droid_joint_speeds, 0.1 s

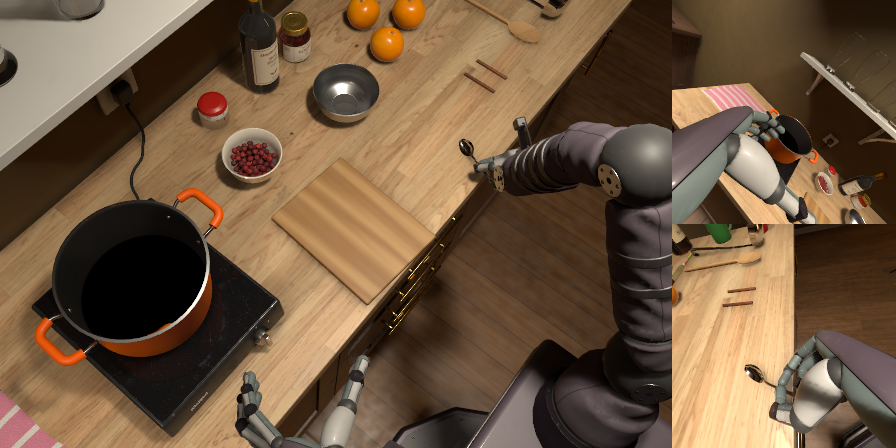R joints -26 28 -58 131 14 -10 83, 479 -463 13, 67 21 -71, -19 -88 -44, 0, tips 18 31 121, 18 46 123, 7 35 72, -9 34 63, -22 33 57. L joints 22 -51 30 138 20 23 65, 405 174 406, 64 -67 -39, -66 -73 16, 114, tips 15 24 137, 21 -109 141, 4 -109 141, -13 -110 136, -28 -111 118. Torso joints 535. Camera 272 324 1190, 26 -37 -89, -78 -63 3

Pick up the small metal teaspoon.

[0.00, 0.00, 0.00, 0.00, 0.00, 0.00, 0.00, 0.94, 0.000, -0.064, 0.006, -0.003, 0.094, 0.000, 0.002, -0.002, 0.025, 0.000, -0.010, 0.019, 0.000, -0.010, 0.019, 0.00, 0.00, 0.00, 0.00, 0.00, 0.00, 0.00, 0.00, 0.000, 0.000, 0.000, 0.000, 0.000, 0.000, 0.000, 0.000, 0.000, 0.000, 0.000, 0.000, 0.000, 0.000, 0.000, 0.000]
